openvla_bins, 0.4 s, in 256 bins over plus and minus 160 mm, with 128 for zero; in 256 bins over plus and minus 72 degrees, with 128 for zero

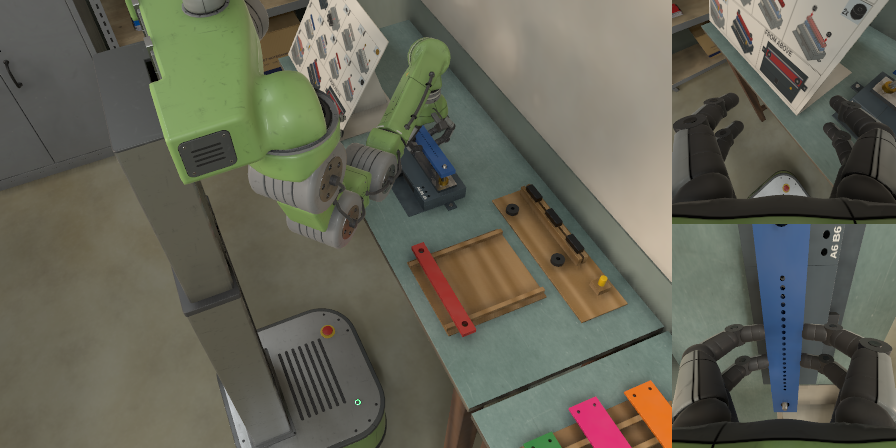R 216 -194 1498, 8 62 78, -93 33 -17, 30, tips 19 -23 129, 18 23 129, -18 23 130, -18 -23 129. L -43 -257 1543, 30 -22 93, 94 21 -26, 101, tips 18 59 146, 18 -58 147, -18 -58 146, -18 59 147. Base. Camera 1999, -8 -62 -78

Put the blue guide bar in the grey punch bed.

130 141 145 128 128 128 31 128 128 128 128 128 127 128 128 127 128 128 127 128 128 128 128 128 128 205 128 128 128 128 128 128 128 128 128 128 128 128 128 128 128
